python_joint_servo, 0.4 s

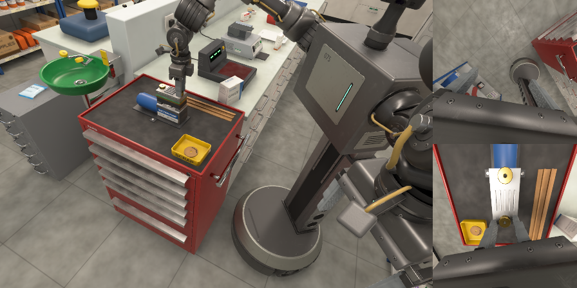R joints 119 20 -127 89 -64 27 2, 582 -219 1047, 0 0 -100, -42 -91 0, 34. L joints -13 141 19 99 -79 48 119, 421 478 1255, 0 0 -100, 0 -100 0, 110. Torso joints 753. Camera 664 564 1576, -22 -66 -72, -97 21 10
right.servo_j([2.081, 0.353, -2.214, 1.561, -1.122, 0.477, 0.028])
right.gripper.move(0.034)
left.servo_j([-0.229, 2.459, 0.334, 1.730, -1.370, 0.840, 2.083])
left.gripper.move(0.110)
torso.move(0.753)

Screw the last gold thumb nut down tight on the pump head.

right.servo_j([2.086, 0.347, -2.231, 1.555, -1.106, 0.490, -0.937])
left.servo_j([-0.233, 2.462, 0.333, 1.725, -1.370, 0.841, 2.081])
